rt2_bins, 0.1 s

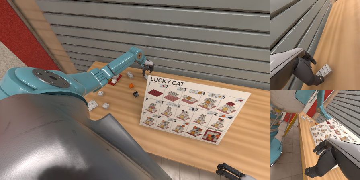R 343 -230 80, 3 17 -98, 17 97 17, 60, tips 15 10 125, 21 84 126, 4 85 125. L 602 390 63, 0 0 -100, -98 18 0, 29, tips 15 -16 124, 15 -77 125, 6 -43 74. Base. Head 45 52. Camera 124 53 587, 43 43 -79, 71 -71 0

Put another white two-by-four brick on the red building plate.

0 128 128 128 128 128 128 97 128 128 128 128 128 128 128 128 128 128 129 125 128 128 128 178 128 128 128 128 128 128 128 128 128 128 128 128 128 128
